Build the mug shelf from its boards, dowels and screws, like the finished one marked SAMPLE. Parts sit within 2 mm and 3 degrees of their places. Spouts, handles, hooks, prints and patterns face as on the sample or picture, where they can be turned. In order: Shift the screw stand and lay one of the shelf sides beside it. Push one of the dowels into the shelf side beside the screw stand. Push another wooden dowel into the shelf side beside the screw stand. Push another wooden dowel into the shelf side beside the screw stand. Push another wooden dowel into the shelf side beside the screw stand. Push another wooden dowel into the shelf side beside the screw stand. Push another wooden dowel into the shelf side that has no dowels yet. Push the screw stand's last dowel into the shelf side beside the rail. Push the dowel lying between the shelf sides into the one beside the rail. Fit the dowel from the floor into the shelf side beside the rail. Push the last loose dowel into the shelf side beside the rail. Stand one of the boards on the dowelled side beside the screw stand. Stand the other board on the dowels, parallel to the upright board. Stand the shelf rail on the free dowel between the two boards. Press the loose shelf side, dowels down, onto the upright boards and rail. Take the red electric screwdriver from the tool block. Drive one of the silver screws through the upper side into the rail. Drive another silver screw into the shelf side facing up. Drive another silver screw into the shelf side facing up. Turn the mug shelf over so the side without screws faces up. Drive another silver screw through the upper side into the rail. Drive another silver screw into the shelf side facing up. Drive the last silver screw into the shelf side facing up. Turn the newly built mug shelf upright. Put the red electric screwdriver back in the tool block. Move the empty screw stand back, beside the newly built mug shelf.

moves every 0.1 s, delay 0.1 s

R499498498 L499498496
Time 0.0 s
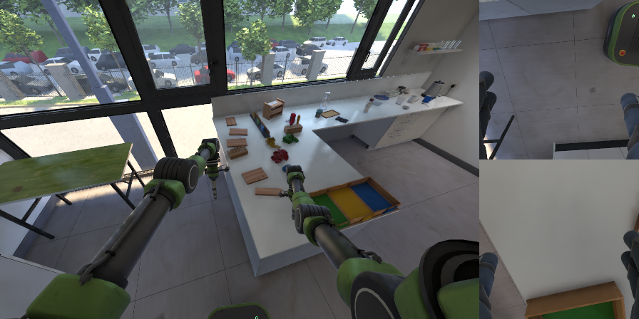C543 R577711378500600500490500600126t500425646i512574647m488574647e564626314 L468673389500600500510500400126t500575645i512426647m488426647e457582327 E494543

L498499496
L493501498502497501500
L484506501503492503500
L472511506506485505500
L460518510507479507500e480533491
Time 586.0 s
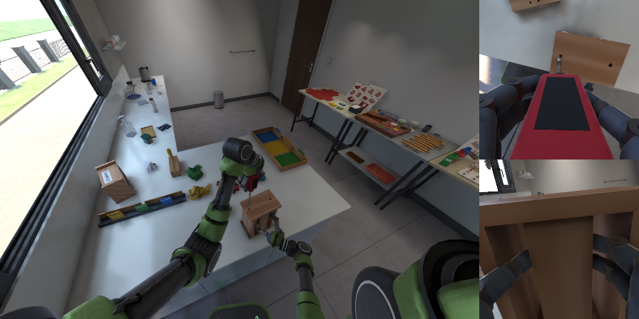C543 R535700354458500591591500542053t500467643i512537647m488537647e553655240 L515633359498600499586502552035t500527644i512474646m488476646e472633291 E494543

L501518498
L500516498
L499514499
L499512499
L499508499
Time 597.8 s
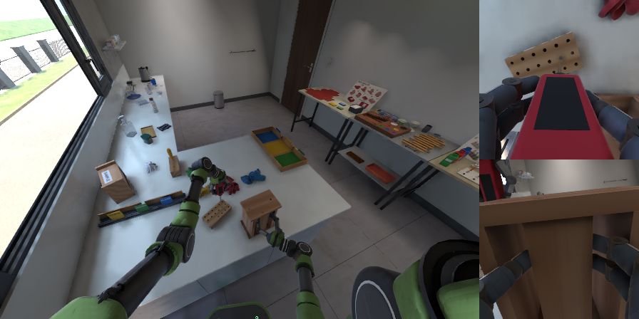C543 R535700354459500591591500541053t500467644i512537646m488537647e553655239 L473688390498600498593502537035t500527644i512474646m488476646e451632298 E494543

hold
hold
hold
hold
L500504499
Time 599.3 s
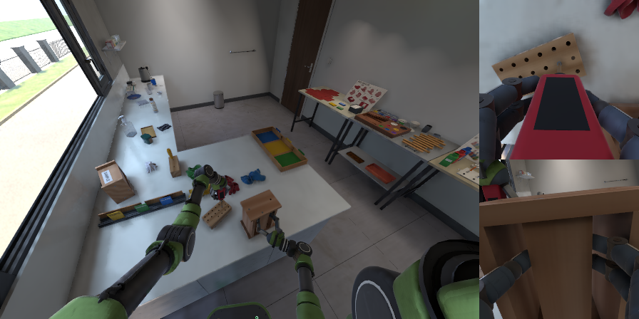C543 R535700354458500591591500542053t500467644i512537646m488537646e553655240 L474700390499600499593502537035t500527644i512474646m488476646e451632299 E494543

L499499498
hold
hold
L500499499
hold
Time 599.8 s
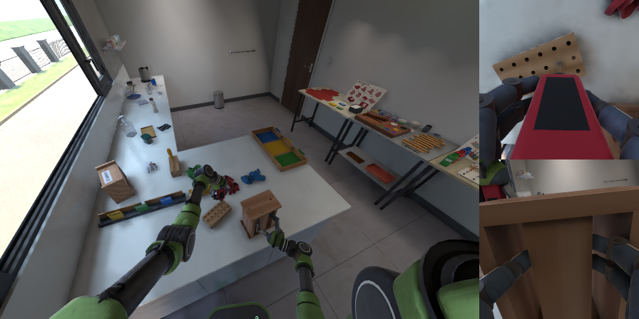C543 R535700354458500591591500542053t500467644i512537646m488537646e553655240 L474700390498600499593502537035t500527644i512474646m488476646e451632298 E494543

hold
L500491499
L499482499
L499473499
L500467499
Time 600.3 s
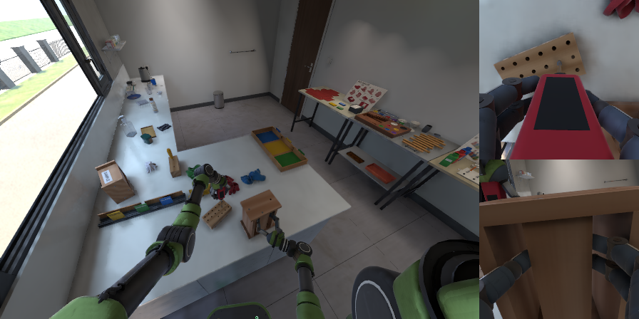C543 R535700354458500591591500542053t500467644i512537646m488537646e553655240 L474697390498600499593502537035t500527644i512474646m488476646e451632298 E494543

L505462497
L511456496
L520448494
L527441493
L532437491
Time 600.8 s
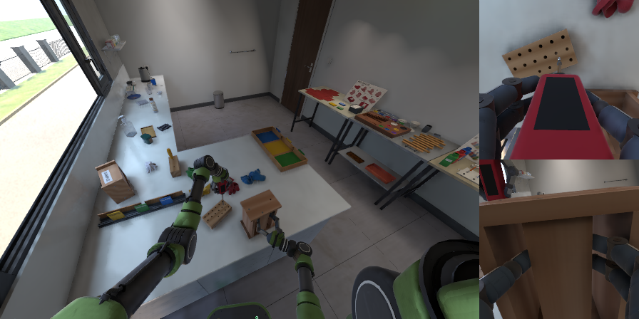C543 R535700354458500591591500542053t500467644i512537646m488537646e553655240 L478680389498600499593502537035t500527644i512474646m488476646e452633297 E494543

L534435491
L534435491
L534434491
L534435491
L535436491
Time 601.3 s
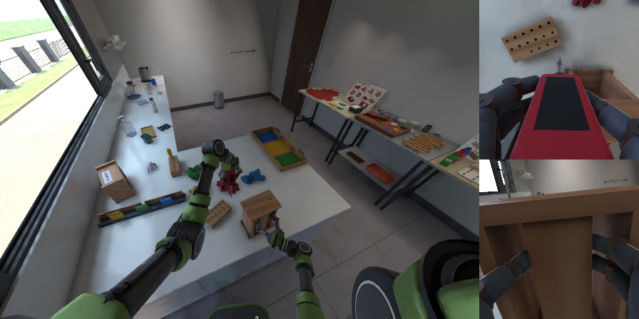C543 R535700354458500591591501542053t500467644i512537646m488537646e553655240 L492654386498600499593502537035t500527644i512474646m488476646e459629300 E494543

L540440490
L546446488
L554457486
L561469484
L566483483
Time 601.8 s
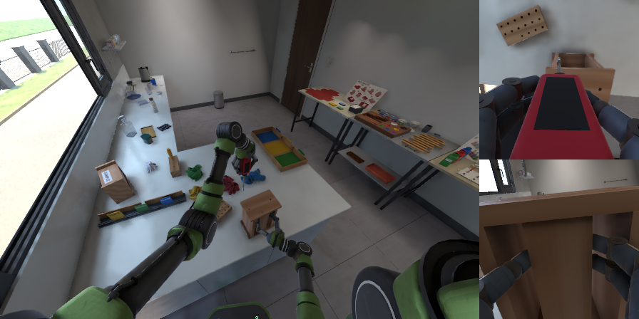C543 R535700354458500591591501542053t500467644i512537646m488537646e553655240 L511632382498600499593502537035t500527644i512474646m488476646e469621305 E494543

L568492482
L567498483
L563501484
L549505487
L533508490
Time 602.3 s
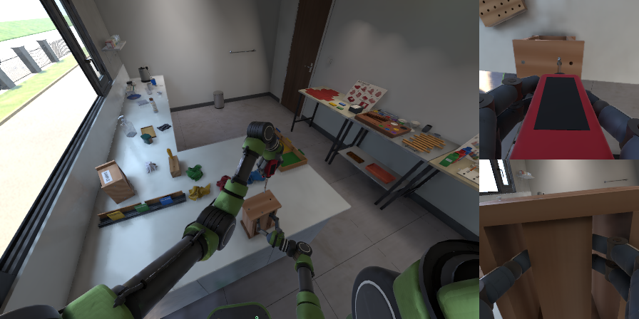C543 R535700354458500591591501542053t500466644i512536646m488537646e553655240 L538630375498600499593502537035t500527644i512474646m488476646e483615304 E494543

L516507494
hold
hold
hold
hold
L499505499
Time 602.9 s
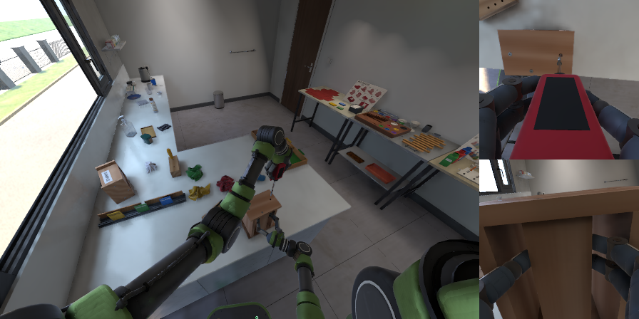C543 R535700354458500591591500542053t500466644i512536646m488537646e553655240 L545632373498600499593502537035t500527644i512474646m488476646e487614302 E494543

L500512499
L501518499
L501519499
L500517499
L499515499
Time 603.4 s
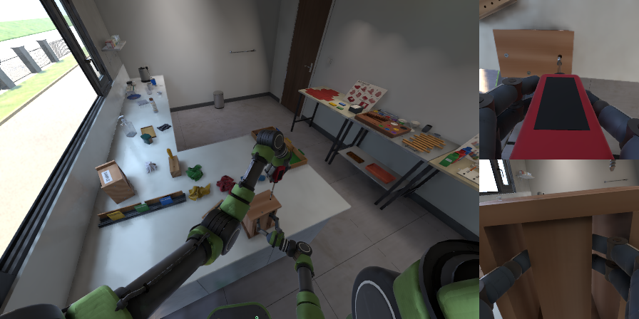C543 R535700354458500591591501542053t500466644i512536646m488537646e553655240 L545637374498600499593502537035t500527644i512474646m488476646e487616301 E494543

L499513499
L499512499
hold
hold
L499500498
